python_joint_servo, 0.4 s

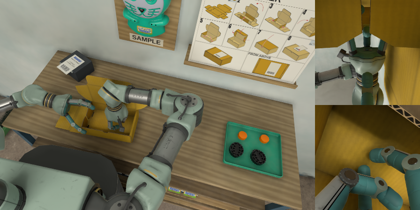R joints 83 22 -97 108 -131 100 145, 432 -53 20, 0 0 -100, -3 100 0, 23, tips 0 31 96, 13 4 144, -15 3 143. L joints 42 51 -60 109 -66 47 35, 429 66 85, 4 -96 -27, 86 17 -48, 126, tips 0 84 145, 73 -45 144, -38 -22 149. Torso joints 344. Base. Camera 13 -274 884, 54 7 -84, 19 -98 4
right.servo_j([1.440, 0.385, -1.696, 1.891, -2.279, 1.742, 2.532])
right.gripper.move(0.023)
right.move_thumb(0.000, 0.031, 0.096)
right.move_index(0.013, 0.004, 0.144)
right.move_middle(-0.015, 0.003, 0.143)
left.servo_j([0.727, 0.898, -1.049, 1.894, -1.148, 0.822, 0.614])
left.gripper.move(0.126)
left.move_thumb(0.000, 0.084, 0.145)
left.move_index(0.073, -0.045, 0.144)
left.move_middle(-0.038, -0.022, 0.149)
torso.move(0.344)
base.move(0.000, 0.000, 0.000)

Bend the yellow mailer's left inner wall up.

right.servo_j([1.412, 0.381, -1.707, 1.879, -2.304, 1.721, 2.539])
right.move_index(0.012, 0.004, 0.144)
left.servo_j([0.730, 0.900, -1.050, 1.894, -1.151, 0.820, 0.620])
left.gripper.move(0.118)
left.move_thumb(-0.002, 0.069, 0.150)
left.move_index(0.060, -0.024, 0.151)
left.move_middle(-0.042, -0.024, 0.149)
